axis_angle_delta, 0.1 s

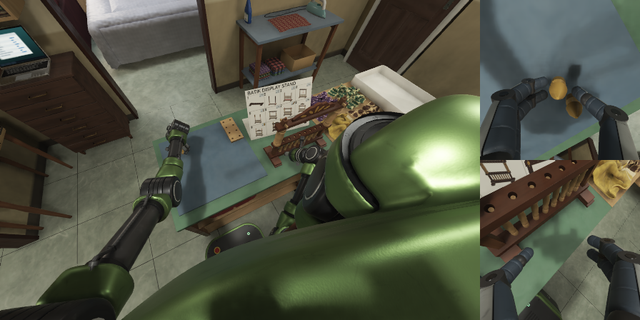R 339 -490 140, 28 -55 -79, -64 -72 27, 83, tips 0 -50 145, 12 50 147, -12 50 147. L 710 60 40, 0 0 -100, 76 65 0, 36, tips 0 27 145, 12 -27 146, -12 -26 147. Base. Head -26 61. Camera 92 -30 853, 43 -21 -88, -43 -90 0

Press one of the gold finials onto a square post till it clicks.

right position: 0.0 0.0 0.0; gripper: 8.3; thumb: 0.0 0.0 0.0; index: 0.0 0.0 0.0; middle: 0.0 0.0 0.0
left position: 0.0 0.0 -0.7; rotation: -0.29 -0.95 -0.09 0.2; gripper: 2.7; thumb: 0.0 -0.5 0.0; index: 0.0 0.5 0.0; middle: 0.0 0.5 0.0
base: 0.0 0.0 0.0
head: 0.1 0.0
